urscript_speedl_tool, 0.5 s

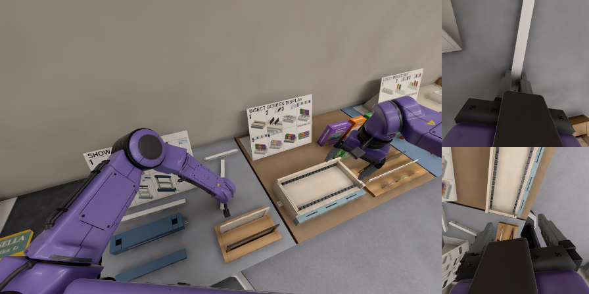R 413 452 313, 0 100 0, 73 0 -69, 94. L 9 752 363, 0 92 40, 100 0 -1, 19. Base. Camera 774, 0 75 66, 100 0 0

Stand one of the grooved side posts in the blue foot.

speedl(in_tool([0.000, 0.000, 0.000, 0.00, 0.00, 0.00]), a=5) # right
rq_move(0) # right
speedl(in_tool([0.032, 0.001, -0.071, 0.00, 0.00, 0.00]), a=5) # left
rq_move(254) # left
set_base([0.000, 0.000, 0.000])
